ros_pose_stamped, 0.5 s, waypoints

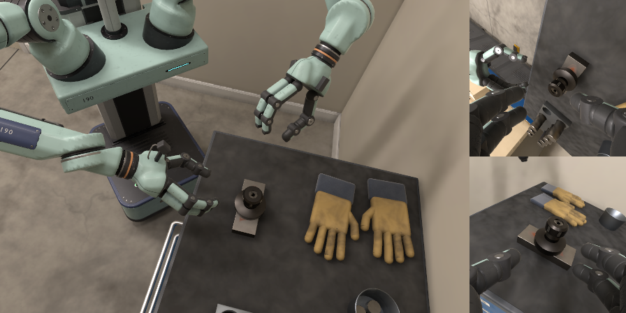R 673 -34 112, 45 74 -50, 89 -38 24, 76, tips 0 -48 177, 15 54 178, -15 46 178. L 664 166 209, 21 -68 -71, 31 73 -61, 60, tips 0 42 177, 15 -41 178, -15 -41 178. Camera 978 -207 816, -41 34 -85, 53 85 8
right_pose: {position: {x: 0.6725, y: -0.0341, z: 0.1122}, orientation: {x: -0.687, y: -0.527, z: -0.467, w: 0.182}}
right_gripper: {position: 0.0758}
right_thumb: {thumb_x: 0.0000, thumb_y: -0.0482, thumb_z: 0.1766}
right_index: {index_x: 0.0152, index_y: 0.0540, index_z: 0.1783}
right_middle: {middle_x: -0.0152, middle_y: 0.0463, middle_z: 0.1782}
left_pose: {position: {x: 0.6636, y: 0.1656, z: 0.2088}, orientation: {x: 0.108, y: 0.917, z: -0.350, w: 0.155}}
left_gripper: {position: 0.0602}
left_thumb: {thumb_x: 0.0000, thumb_y: 0.0418, thumb_z: 0.1767}
left_index: {index_x: 0.0152, index_y: -0.0411, index_z: 0.1780}
left_middle: {middle_x: -0.0152, middle_y: -0.0406, middle_z: 0.1783}

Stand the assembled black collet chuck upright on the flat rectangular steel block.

right_pose: {position: {x: 0.6614, y: -0.0480, z: 0.1242}, orientation: {x: -0.688, y: -0.527, z: -0.464, w: 0.182}}
right_gripper: {position: 0.0766}
right_thumb: {thumb_x: 0.0000, thumb_y: -0.0492, thumb_z: 0.1766}
right_index: {index_x: 0.0152, index_y: 0.0504, index_z: 0.1781}
right_middle: {middle_x: -0.0152, middle_y: 0.0475, middle_z: 0.1781}
left_pose: {position: {x: 0.6640, y: 0.1661, z: 0.2082}, orientation: {x: 0.108, y: 0.917, z: -0.350, w: 0.155}}
left_gripper: {position: 0.0604}
left_thumb: {thumb_x: 0.0000, thumb_y: 0.0420, thumb_z: 0.1767}
left_index: {index_x: 0.0152, index_y: -0.0410, index_z: 0.1779}
left_middle: {middle_x: -0.0152, middle_y: -0.0413, middle_z: 0.1783}
